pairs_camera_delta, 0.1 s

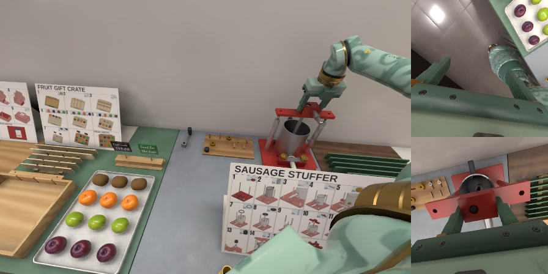R 400 -109 636, 1 62 79, 100 7 -7, 60. L -511 259 138, 0 72 70, 87 -34 35, 110. Base. Camera 625, 0 -72 -69

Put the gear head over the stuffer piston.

R: position x=+0 y=+3 z=+2 rotation rx=+0.3 ry=+0.0 rz=+0.0 grip=-10 | L: position x=+0 y=+1 z=+0 | base forward=+0 left=+0 turn_left=+0.0
